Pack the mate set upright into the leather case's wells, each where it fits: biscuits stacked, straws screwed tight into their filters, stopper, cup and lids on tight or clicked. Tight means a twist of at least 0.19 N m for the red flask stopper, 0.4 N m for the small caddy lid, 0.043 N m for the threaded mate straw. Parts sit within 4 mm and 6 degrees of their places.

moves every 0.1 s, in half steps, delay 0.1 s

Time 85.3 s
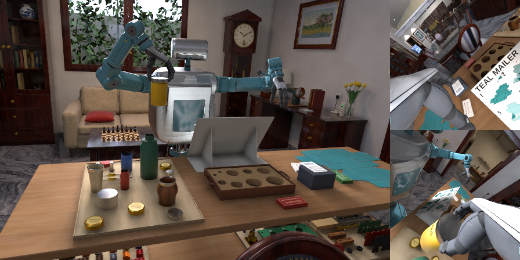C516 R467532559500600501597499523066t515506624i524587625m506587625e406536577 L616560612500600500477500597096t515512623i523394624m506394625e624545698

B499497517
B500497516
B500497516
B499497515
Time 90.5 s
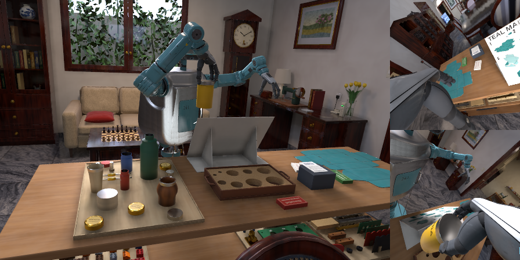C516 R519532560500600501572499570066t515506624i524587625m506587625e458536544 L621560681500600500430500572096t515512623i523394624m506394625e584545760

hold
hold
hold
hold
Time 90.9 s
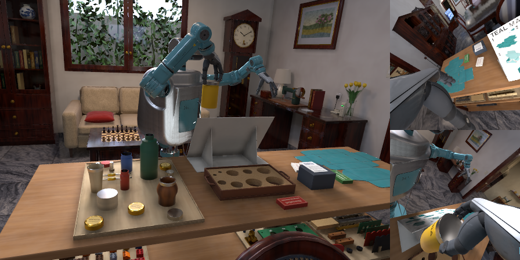C516 R523532561500600501569499573066t515506624i524587625m506587625e462536542 L619560686500600500427500569096t515512623i523394624m506394625e579545764

hold
hold
R517516488500506500500
R535534475500514500500
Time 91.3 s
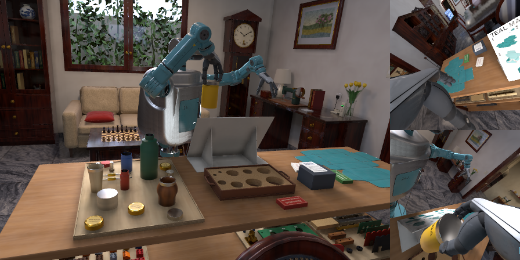C516 R523532561500600501569499573066t515506624i524587625m506587625e462536542 L619560686500600500427500569096t515512623i523394624m506394625e579545763

R555554459500532500500
R569568450500548500500
R575578444499558499500
R579584442499562499500
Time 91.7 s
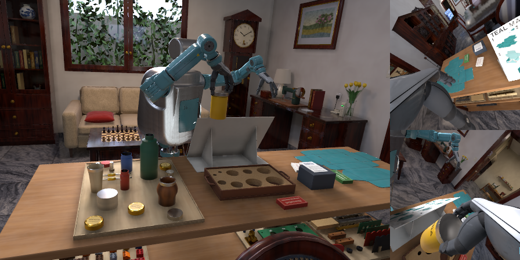C516 R535544552500600501585500553066t515506624i524587625m506587625e463540542 L619560686500600500427500569096t515512623i523394624m506394625e579545763

R579586442499562499500
R578586444499562499500e510526501
R578586444497562497500e520522502
R576588445497562497500e528524505
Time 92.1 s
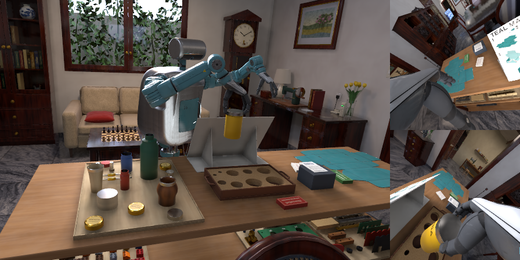C516 R551562540500600501599500511066t515506624i524587625m506587625e465547542 L620560686500600500427500569096t515512623i523394624m506394625e579545764

R575592447499562499500e540528507
R572592450499560499500e547526511
R565588454499556499500
R555582462496552499500
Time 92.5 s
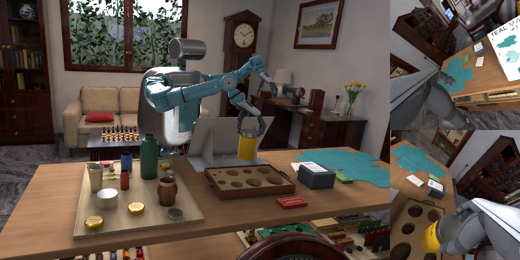C516 R566581529500600500595500469066t515506624i524587625m506587625e473552543 L620560686500600500427500569096t515512623i523394624m506394625e579545763

R542574470497542500500
R532566478499530499500
R519556485499518499500
R510546493499508499500
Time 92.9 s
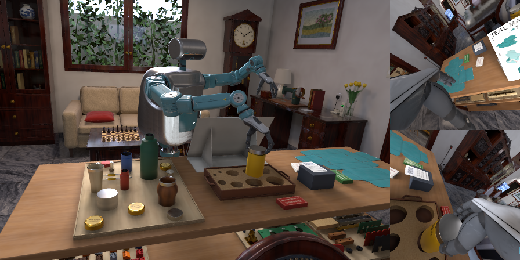C516 R575596524500600500583500445066t515506624i524587625m506587625e482557547 L620560686500600500427500569096t515512623i523394624m506394625e579545764

R504526498
hold
hold
hold
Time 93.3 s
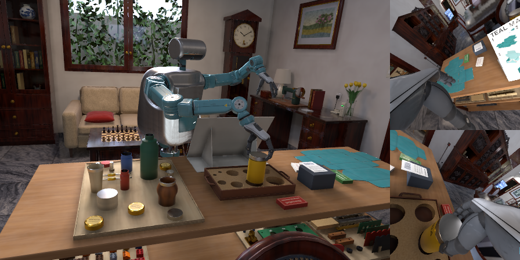C516 R575601523500600499582499443066t515506624i524587625m506587625e483560548 L620560686500600500427500569096t515512623i523394624m506394625e579545764

hold
R500508500
R500516500
R500520500
R500516500
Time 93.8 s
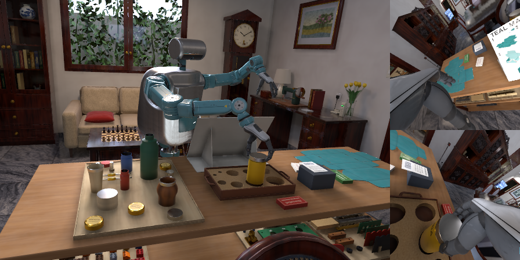C516 R575603523500600499582499443066t515506624i524587625m506587625e483561548 L619560686500600500427500569096t515512623i523394624m506394625e579545764

R499516501
R499512501
R500506500
hold
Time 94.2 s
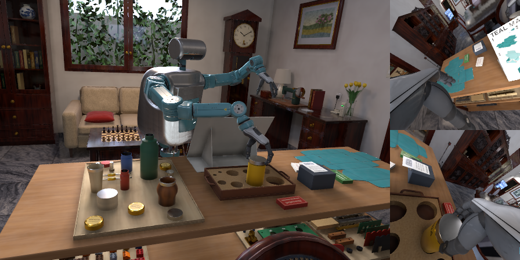C516 R575606523500600499582499443066t515506624i524587625m506587625e483562548 L619560686500600500427500569096t515512623i523394624m506394625e579545764

hold
R500510500
R500520500
R500524500
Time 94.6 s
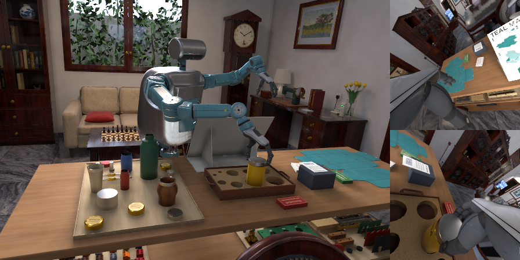C516 R575608523500600499582499443066t515506624i524587625m506587625e483563548 L619560686500600500427500569096t515512623i523394624m506394625e579545764

R500520500
R500510500
hold
R500500500
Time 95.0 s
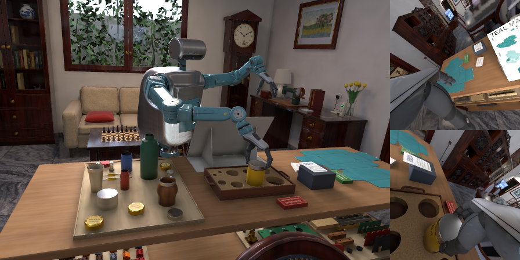C516 R575611523500600499582499443067t515505624i524587625m506587625e483565549 L619560686500600500427500569096t515512623i523394624m506394625e579545764

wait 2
Rt501522499i499489500m500489499
Rt500499500i500499500m500499500
Ri500501500m500501500
Rt500499500i500502500m500502500
Ri500502500m500502500
Rt500499500i500503500m500503500
Rt500492500i500508500m500508500
Rt500494500i500506500m500506500
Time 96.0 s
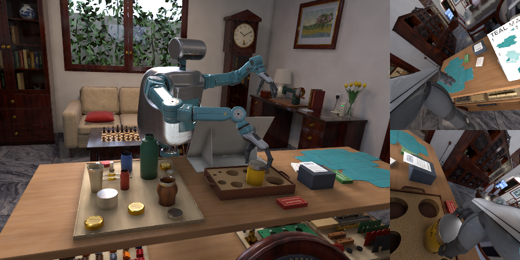C516 R575611523500600499582499443075t515501624i524591625m506591625e483565549 L619560686500600500427500569096t515512623i523394624m506394625e579545764

Rt500497500i500502500m500503500
Rt500501500
Rt500502500
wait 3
R499476501
R492452500500498500500e487474490
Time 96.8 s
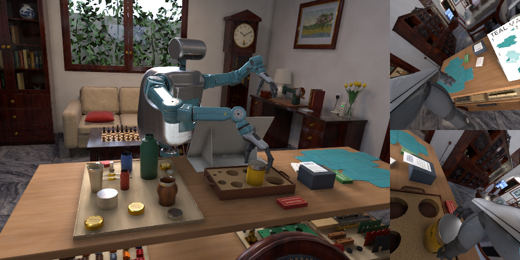C516 R575611523500600499582499443082t515498624i524595625m506596625e483565549 L619560686500600500427500569096t515512623i523394624m506394625e579545764

R456440497500482500500
R415450497500464500500t500503500i500497500m500497500
R387468495501450499500t500505500i500498500
R375486495503440500500t501518501i499491501m500491500
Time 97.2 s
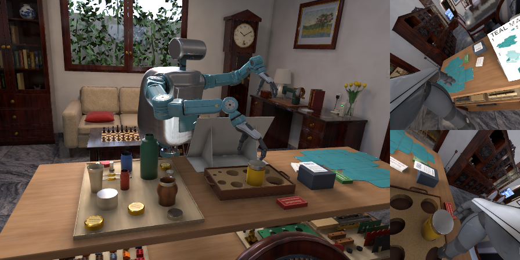C516 R564600523501600498591499458079t515500624i524593625m506594625e473560544 L620560686500600500427500569096t515512623i523394624m506394625e579545764

R370500495501436501500t500504500i500498500m500498500
R370508495501436501500t500497500
R370514495501436501500i500503499
R373520495501436501500
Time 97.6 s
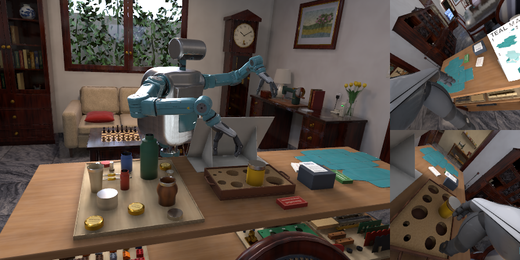C516 R537600522501600499600499500071t515505625i524590626m506591625e448559542 L619560686500600500427500569096t515512623i523394624m506394625e579545764

R373526495501438501500i500501500
R373530495501438501500
R375534495501438501500
R380538497501438501500
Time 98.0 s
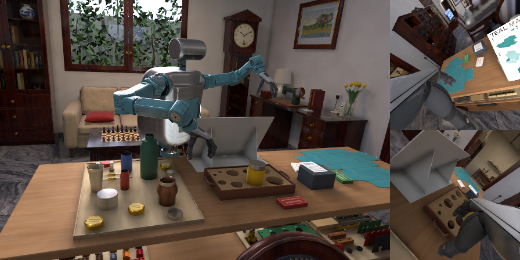C516 R511606521501600499590499543074t515502625i524592625m506591625e432557544 L619560686500600500427500569096t515512623i523394624m506394625e579545764

R391544496501442501500
R405546496500448503500
R423548497500458503500
R439548498500470503500
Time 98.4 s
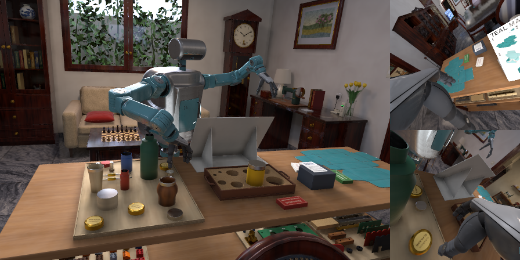C516 R490614520501600500567500574074t515502625i524592625m506591625e426557546 L619560686500600500427500569096t515512623i523394624m506394625e579545764

R462548500501482501500
R479542499501492501500
R492528500
hold
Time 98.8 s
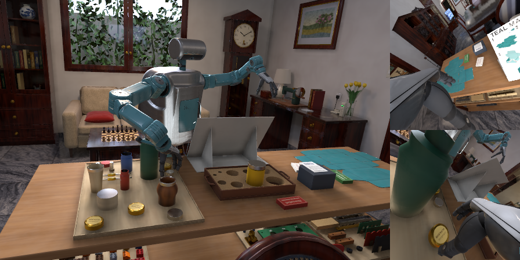C516 R483623519500600500558499582074t515502625i524592625m506591625e425558547 L619560686500600500427500569096t515512623i523394624m506394625e579545764

hold
hold
hold
R501516499
R501532499i500497500m500497500
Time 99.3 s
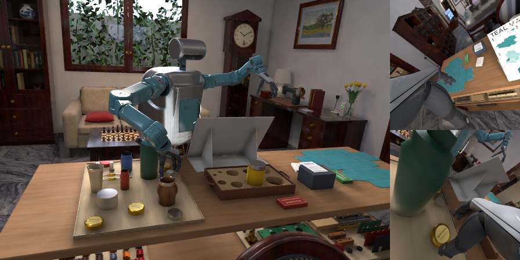C516 R483624519500600500558500582074t515502625i524592625m506591625e425559547 L619560686500600500427500569096t515512623i523394624m506394625e579545764

R500538500t500503499i500495500m500495500e513508495
R500534500m500496500
R500526500t500503500
R500522503t500503500i500498500m500498500
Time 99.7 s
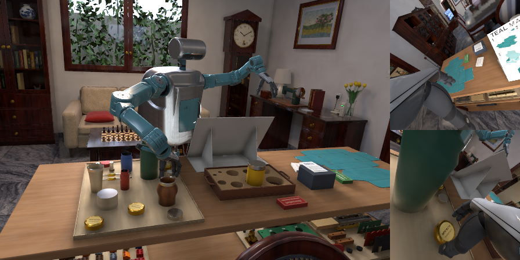C516 R483631519500600500558500581068t515505624i524588625m506587625e428560546 L619560686500600500427500569096t515512623i523394624m506394625e579545764

R500518500t500501500i500499500m501500500
R500514500t500501500
R500508500m500501500
hold
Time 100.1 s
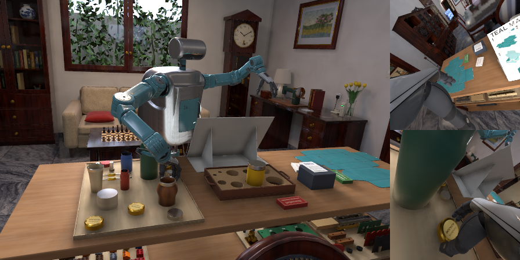C516 R483635519500600500558500582065t515507624i524586625m507587625e429562546 L619560686500600500427500569096t515512623i523394624m506394625e579545764

hold
Rt500503500i500497500m500497500
Rt500505500i500495500m500495500
Rt500505500i500495500m500495500
Rt500505500i500495500m500495500
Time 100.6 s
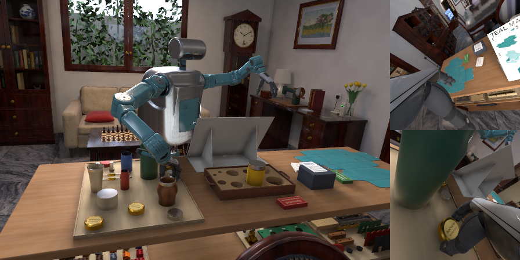C516 R483635519500600500558500581060t515509624i524584625m506585625e429562546 L619560686500600500427500569096t515512623i523394624m506394625e579545764

Rt500504500i500495500m500495500
Rt500499500i500501500m500499500
Rt500504500i500499500m500499500
Rt500509500i499497500m500498500
Rt500512499i499495500m500496499
hold
Rt501511499i500493499m500494499
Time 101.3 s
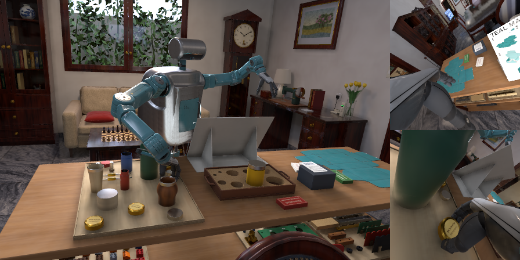C516 R483635519500600500558500581053t515513625i524581626m506581625e429562546 L619560686500600500427500569096t515512623i523394624m506394625e579545764

Rt501510499
Rm500494499
hold
R503488500
R504466501
